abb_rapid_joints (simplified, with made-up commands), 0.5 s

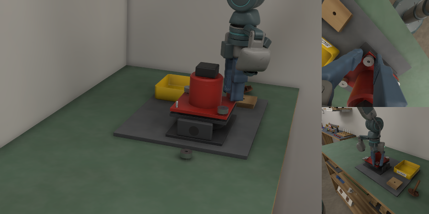R joints -5 35 113 0 32 -42, 530 42 88, 0 0 -100, -72 69 0, 34. Torso joints 256. Camera 40 1086 488, 53 -77 -36, -82 -58 4
MoveAbsJ [-4.8,34.7,112.8,0.2,32.2,-41.5], v10, fine, tool0;
g_MoveTo 33.8;
Set_torso [256.0];

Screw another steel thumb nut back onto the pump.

MoveAbsJ [-3.0,34.9,112.3,0.4,32.8,-103.0], v40, fine, tool0;
